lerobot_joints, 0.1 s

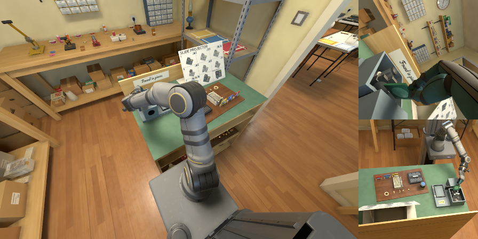R joints 18 29 41 103 -108 55 97, 612 21 153, 35 -43 -83, 87 -18 46, 0, tips 12 32 105, 20 42 106, 5 46 105. Torso joints 536. Base. Camera 5 121 641, 53 -31 -79, -51 -86 0
{"j1.pos": 18.3, "j2.pos": 29.4, "j3.pos": 41.1, "j4.pos": 103.3, "j5.pos": -107.7, "j6.pos": 54.7, "j7.pos": 96.8, "grip.pos": 0, "thumb_x.pos": 12.5, "thumb_y.pos": 31.6, "thumb_z.pos": 104.7, "index_x.pos": 20.0, "index_y.pos": 42.5, "index_z.pos": 105.6, "middle_x.pos": 4.9, "middle_y.pos": 46.0, "middle_z.pos": 104.9, "t1.pos": 535.8, "forward.pos": 0.0, "left.pos": 0.0, "turn_left.pos": 0.0}

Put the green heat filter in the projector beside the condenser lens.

{"j1.pos": 17.7, "j2.pos": 30.8, "j3.pos": 40.2, "j4.pos": 104.2, "j5.pos": -110.1, "j6.pos": 55.3, "j7.pos": 99.9, "grip.pos": 0, "thumb_x.pos": 14.9, "thumb_y.pos": 40.5, "thumb_z.pos": 101.9, "index_x.pos": 19.4, "index_y.pos": 40.5, "index_z.pos": 104.2, "middle_x.pos": 5.3, "middle_y.pos": 43.0, "middle_z.pos": 104.2, "t1.pos": 535.9, "forward.pos": 0.0, "left.pos": 0.1, "turn_left.pos": 0.0}
